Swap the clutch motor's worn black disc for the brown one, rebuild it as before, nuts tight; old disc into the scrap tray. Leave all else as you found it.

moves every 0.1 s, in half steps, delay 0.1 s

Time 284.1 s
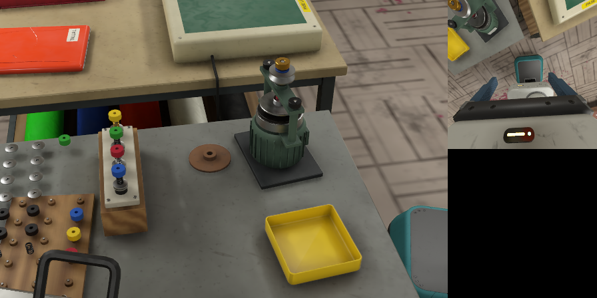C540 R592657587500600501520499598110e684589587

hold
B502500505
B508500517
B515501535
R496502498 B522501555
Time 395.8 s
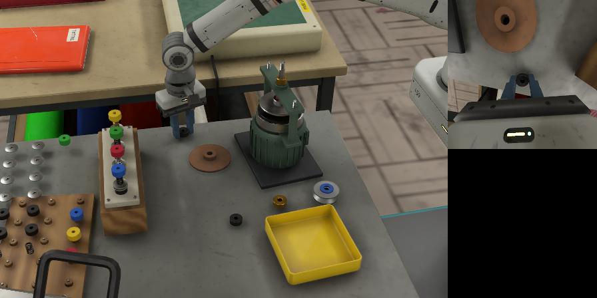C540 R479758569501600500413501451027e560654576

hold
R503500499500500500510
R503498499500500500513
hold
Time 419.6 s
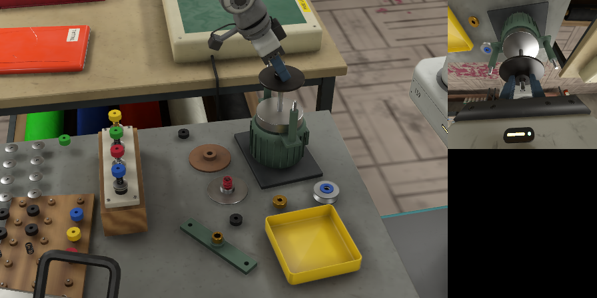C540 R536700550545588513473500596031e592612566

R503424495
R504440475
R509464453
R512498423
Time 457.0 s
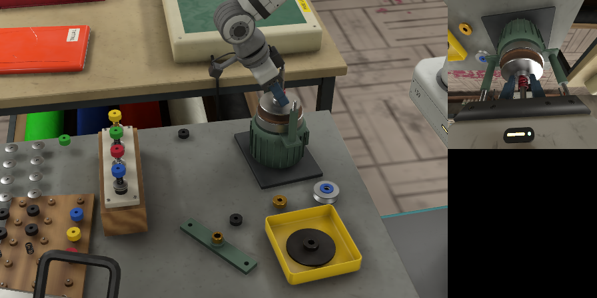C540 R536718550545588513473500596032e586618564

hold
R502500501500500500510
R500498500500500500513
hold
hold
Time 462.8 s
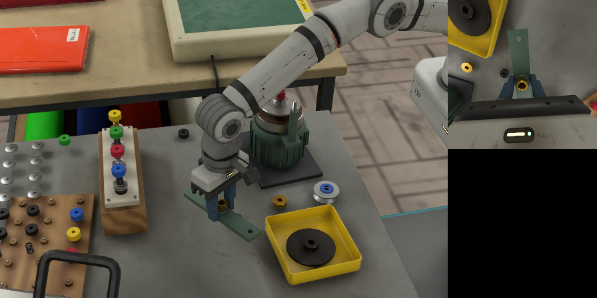C540 R502738484500600500429500430034e576652532

R525426549500514500500
R527430552501514498500
R527432557501514498500
R529436558500514500500
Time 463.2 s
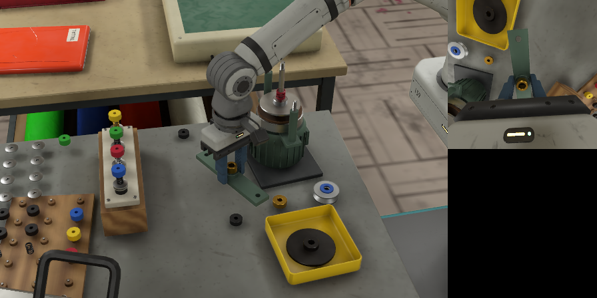C540 R508723495500600500422500437034e582634539

R530440560500514500500
R531442563501514498500
R531444563501512498500
R532446564502512501500
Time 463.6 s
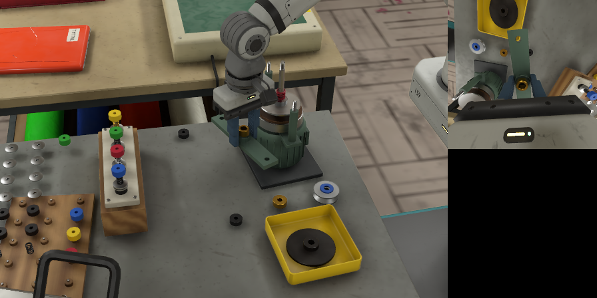C540 R514710508500600499416500446034e590620548

R533446567502514501500
R533448567500514500500
R533450567500514500500
R535452567501514498500
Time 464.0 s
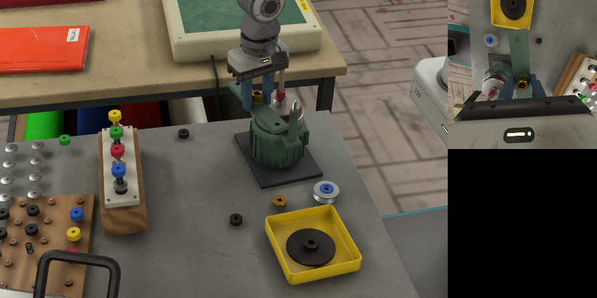C540 R521699522499600500411499454034e599609558

R536454570501514498500
R535460572500512500500
R535462572500512500500
R534470569501512498500
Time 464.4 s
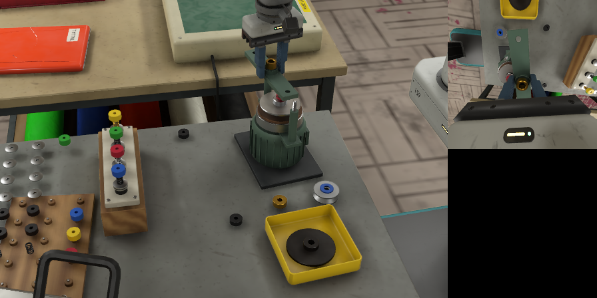C540 R528690537499600500407499463034e609601567

R532480564501510498500
R525496549500508500500
R518508534
R509516518502502501500
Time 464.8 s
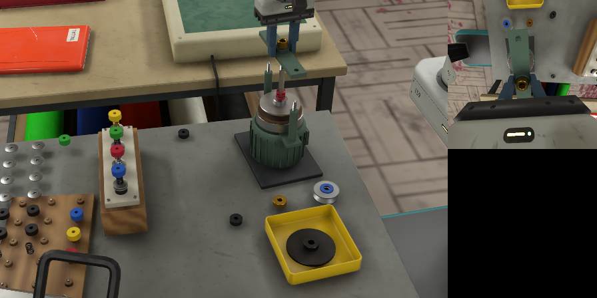C540 R534688549500600499405500470034e618596573

R503516508
hold
R500502500
hold
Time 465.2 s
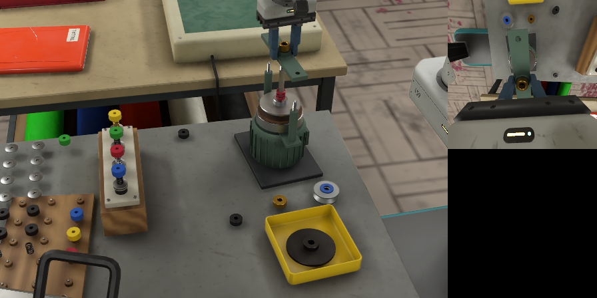C540 R535690551499600500405500470034e618596574

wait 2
R500506500
R500516500
R500522500
R500524500
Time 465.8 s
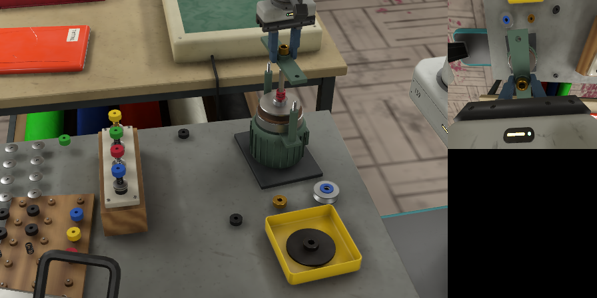C540 R535693550499600500405500470034e618596574

R500526500
R500526500
R500526500
R502524501
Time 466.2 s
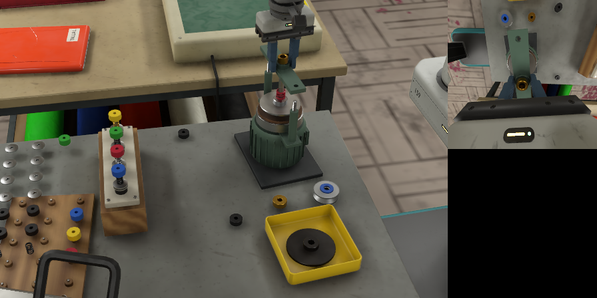C540 R535699550499600500405500470034e615597573

R500524500
R500526500
R500536500
R502540501
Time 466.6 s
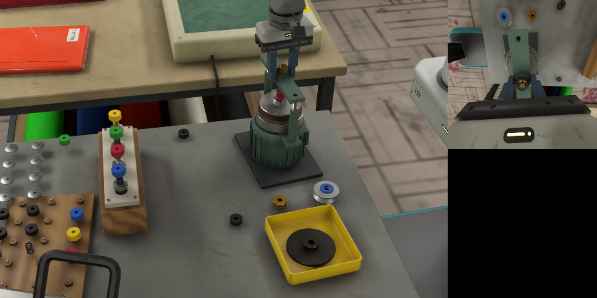C540 R535705550499600500405499470034e613598572

R500534500
R500522500
hold
hold
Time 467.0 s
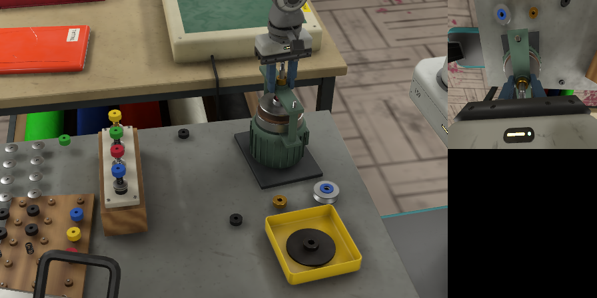C540 R534711550499600500405499470034e609600571

hold
R500500500501502498510
R500498500500502500513
R500498500500500500500
hold
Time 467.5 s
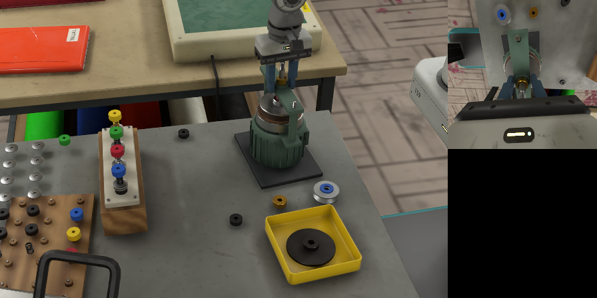C540 R535711550500600500404500471041e609600571

hold
R500498500
R500486500
R500468500
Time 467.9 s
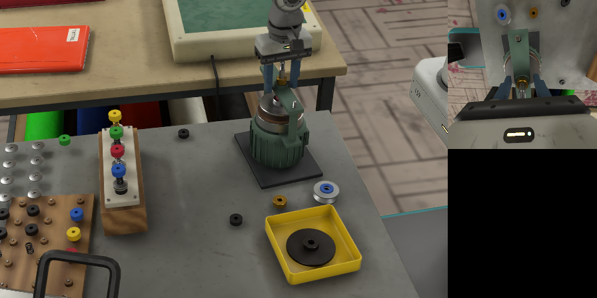C540 R535711550500600500404500470047e609600571

R500440500
R500416500
R497408501
R489416503500498500493
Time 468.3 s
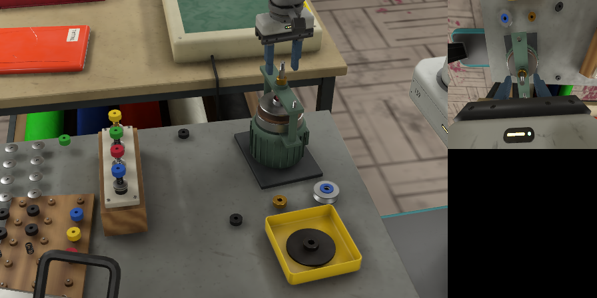C540 R534697550500600500404500471047e615598573

R469448511500494500500
R448484518500490500500
R424528526500488500500
R408558531500486500500
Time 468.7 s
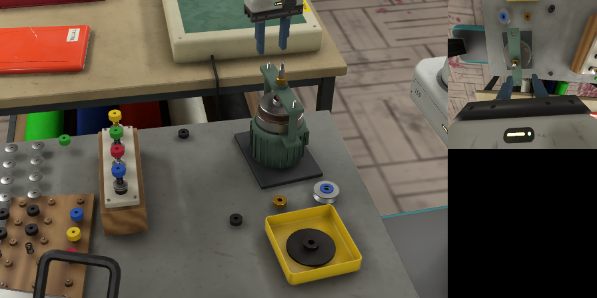C540 R526688553500600500406500466040e614598574

R405576532500484500500
R408586531500484500500
R410592530499484502500
R413596529499484502500
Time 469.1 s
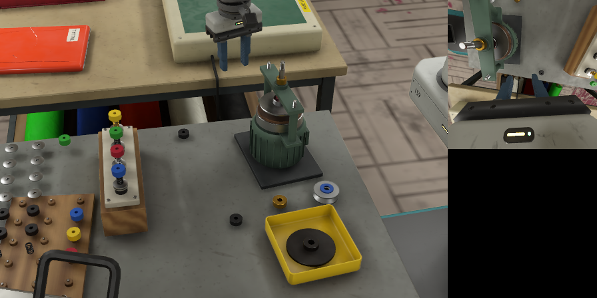C540 R507705560501600500411501455040e594609574

R418600528501486503500
R422604525501484503500
R426606525499484502500
R432610523499484502500
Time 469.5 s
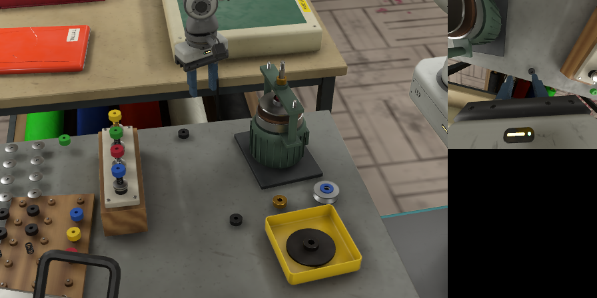C540 R490726566501600500416500445040e576626575

R446608517501486503500
R462602512502488501500
R478576507
R491548504499498502500
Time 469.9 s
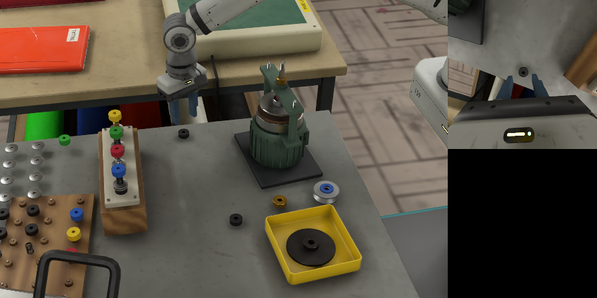C540 R480748569501600500422501437040e563646576

R497520501
R500506500
hold
R503500499
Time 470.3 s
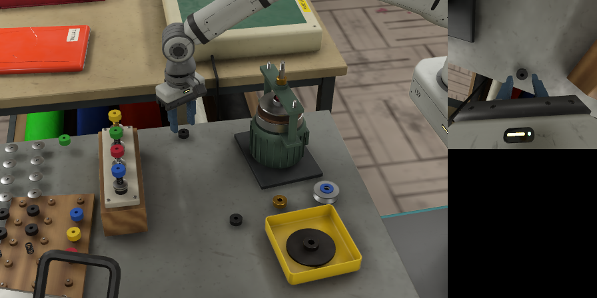C540 R479752569500600500422500437040e561650576

hold
R500500500
R500512500
R503526499
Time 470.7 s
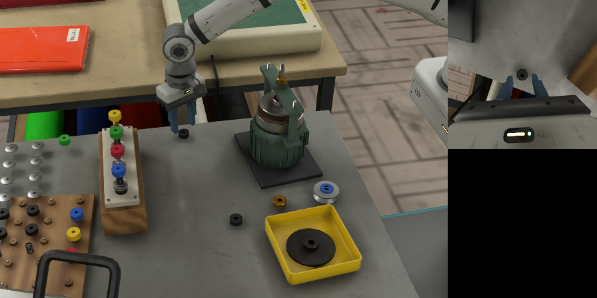C540 R479753569500600500422500437040e561650576

R503532499
R503528499
R500514500
R500504500
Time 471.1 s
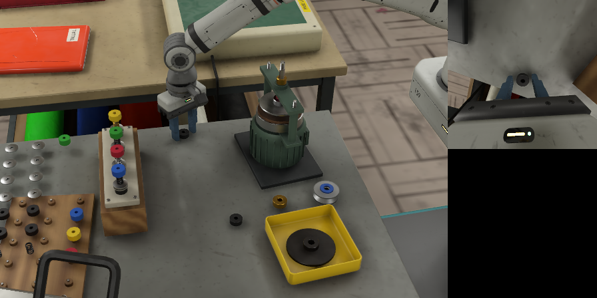C540 R479759569500600500422500437040e560653576

hold
R500500500500498500460
hold
hold
hold
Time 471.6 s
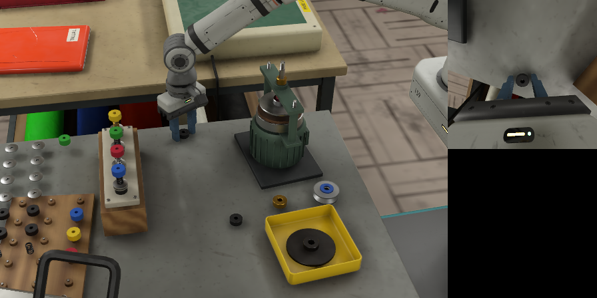C540 R479759569500600500423500437033e560654576

hold
hold
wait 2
R502484501
R502464501
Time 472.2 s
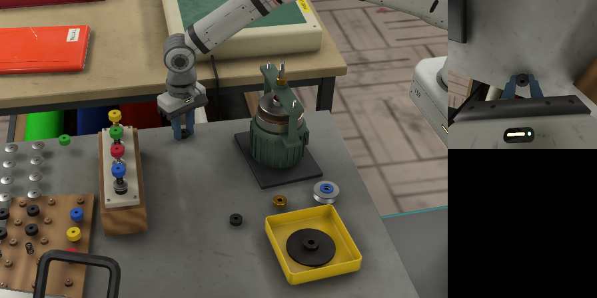C540 R479759569500600500423500437027e560654576

R507430499500494500500
R516402499500488500500
R534386499500480500500
R552384500500472500500
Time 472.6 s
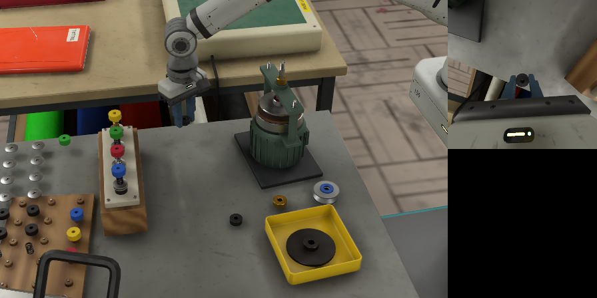C540 R481746569500600500425500433027e564645576

R570388500500470500500
R581396499501470498500
R592404500501470498500
R599414499501468498500
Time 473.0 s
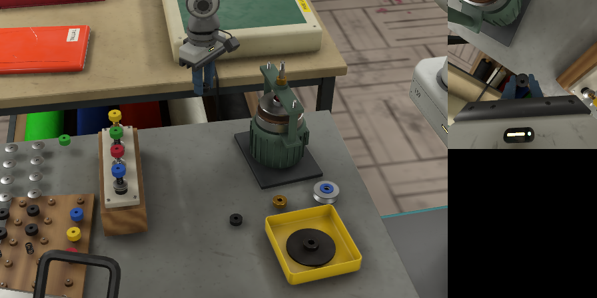C540 R494722569499600500441499419027e579623577

R608422499500468500500
R610430500500470500500
R602446498499472497500
R586466499499476497500
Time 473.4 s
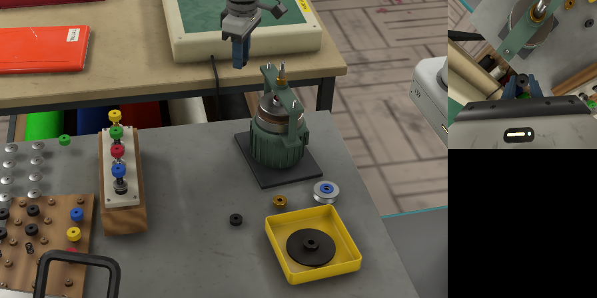C540 R516705569499600500461499408027e600605578

R555492499501484498500
R527510500501492498500
R509512500
hold
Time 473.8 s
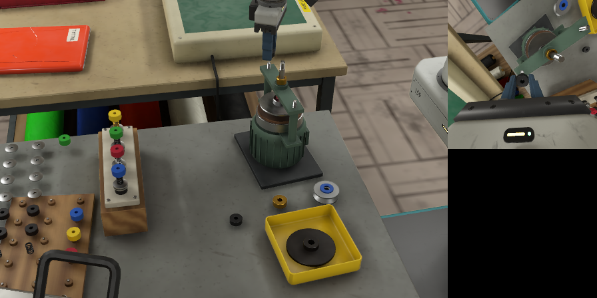C540 R529702569500600500473500404027e611599578

hold
hold
hold
hold
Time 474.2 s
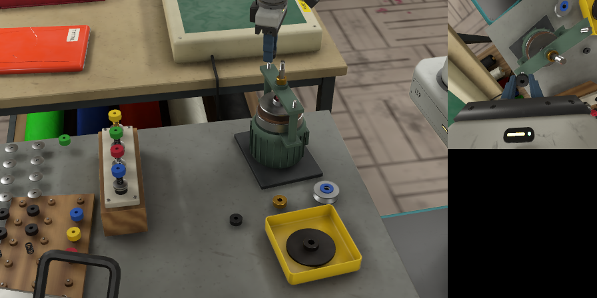C540 R529702569500600500473500404027e611599579

R500500500
R498502499
hold
hold
hold
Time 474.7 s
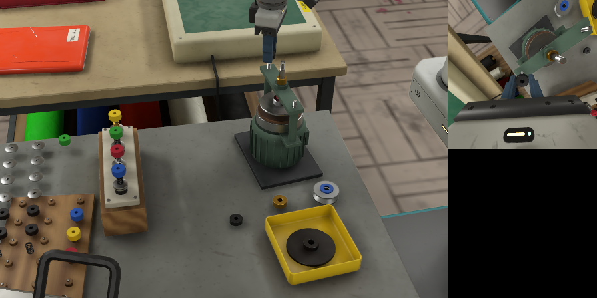C540 R529703569500600500473500404027e610599578

R502506501
R502512501
R500518500
R500520500
R500518500
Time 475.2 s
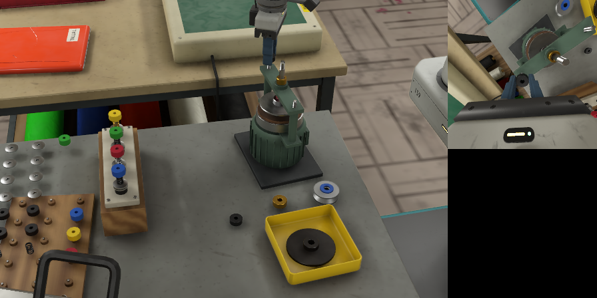C540 R529705569500600500473500404027e609599578

R500512500
R500506500
hold
hold
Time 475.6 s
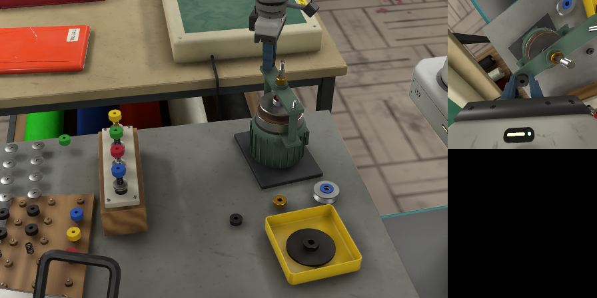C540 R529708569500600500473500404027e608600578

R500502500500548500500
R500502500500596500500
R500502500500618500500
R500502500500620500500
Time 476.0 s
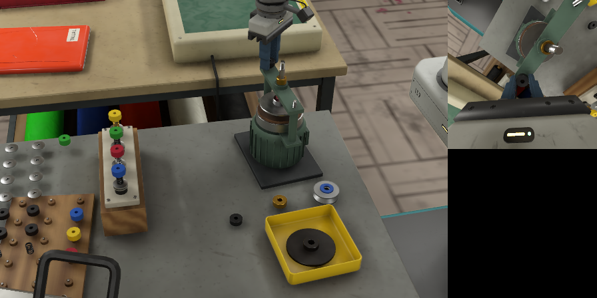C540 R529708569500600500434500425027e608600578

R500502500501620498500
R500502500501620498500
R500502500500620500500
R502502501501620498500
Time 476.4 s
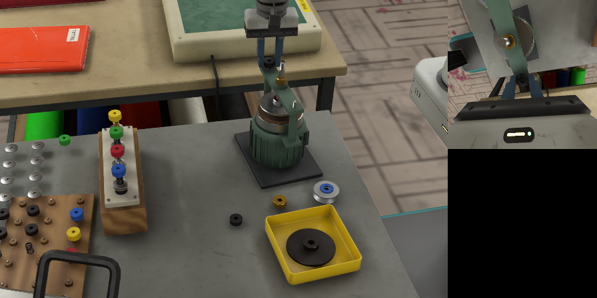C540 R529708569500600500400500502027e608600578

R502502501499620497500
R502502501498620499500
R502502501499620497500
R502502501499620497500
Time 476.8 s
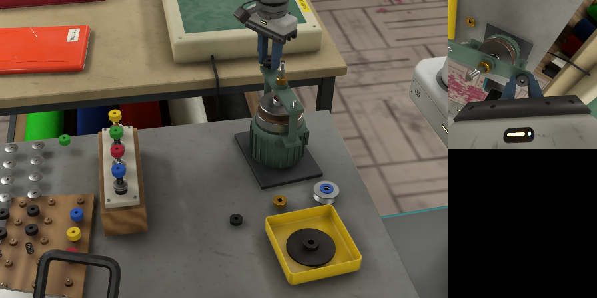C540 R529708569499600500437499578027e608600578

R502502501498620499500
R502502501498620499500
R502502501498620499500
R502502501498620499500
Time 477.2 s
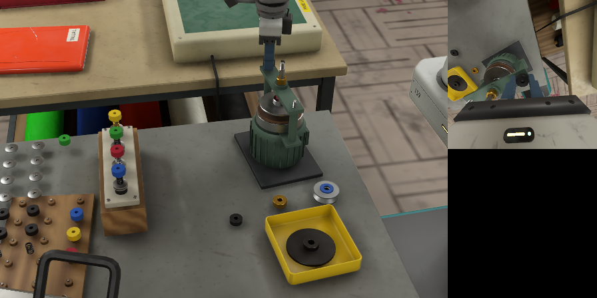C540 R529708569499600501519500598027e608600578

R502502501498620499500
R502502501498620499500
R500502500498620499500
R500502500498620499500
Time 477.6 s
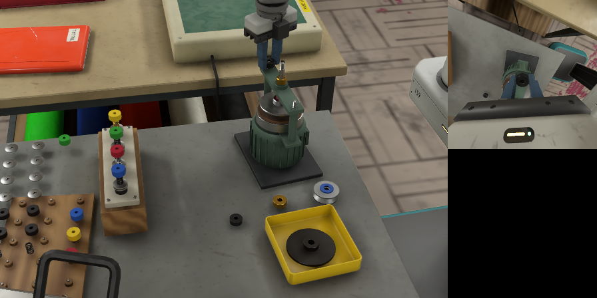C540 R529708569500600501588500548027e608600578

R500502500498620499500
R500502500500620500500
R500502500500620500500
R500502500500612500510
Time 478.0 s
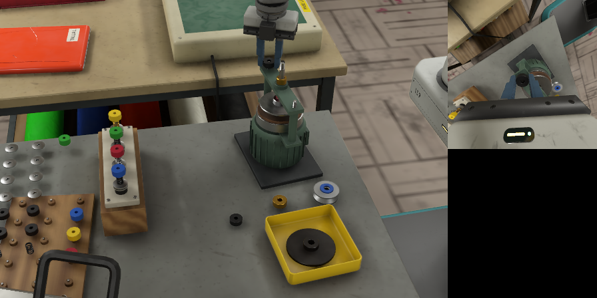C540 R529708569500600500593500464027e608600578

R500502500500572500508
R500502500500528500500
hold
R500498500500492500500
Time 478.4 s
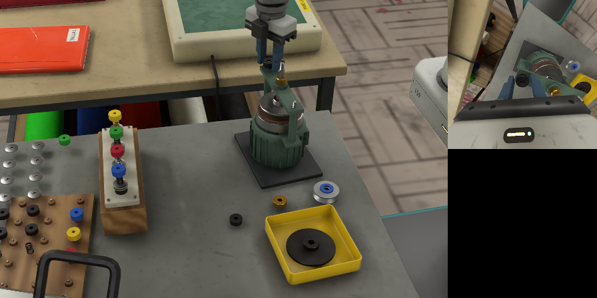C540 R529708569500600500570500428035e608600578

R500498500500452500500
R500500500500408500500
R500500500499386502500
R500500500499380502500
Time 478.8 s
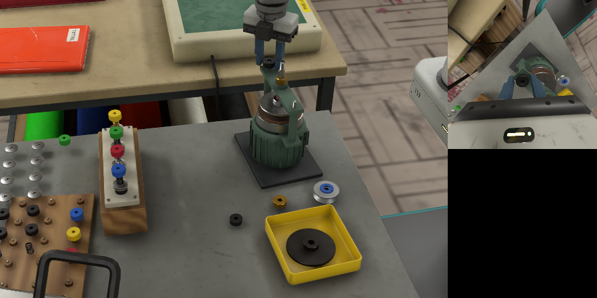C540 R529708569500600500594500465035e608600578

R500498500500380500500
R500500500500382500500
R500500500500382500500
R502500501500380500500
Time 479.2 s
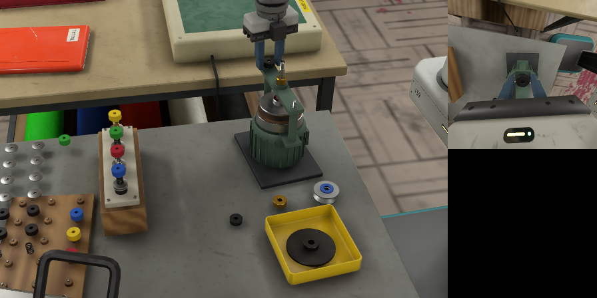C540 R529708569500600500587500550035e608600578

R502500501500380500500
R500500500500382500500
R500500500500382500500
R500500500500380500500
